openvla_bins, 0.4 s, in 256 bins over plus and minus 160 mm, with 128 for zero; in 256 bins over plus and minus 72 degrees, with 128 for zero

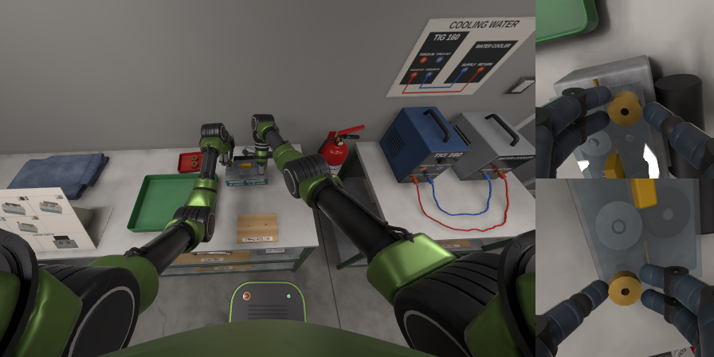R -23 -47 931, 1 47 88, 8 -88 47, 24, tips 0 -21 146, 12 20 147, -12 20 146. L -189 -88 956, -2 61 79, 27 -76 59, 26, tips 0 24 145, 12 -19 147, -12 -19 147. Base. Head 0 57. Camera 1720, 0 -54 -84

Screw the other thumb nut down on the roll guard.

128 128 128 129 145 154 7 128 136 125 128 123 126 128 123 126 128 128 127 128 144 153 28 128 119 125 128 134 126 128 134 126 128 128 128 128 128
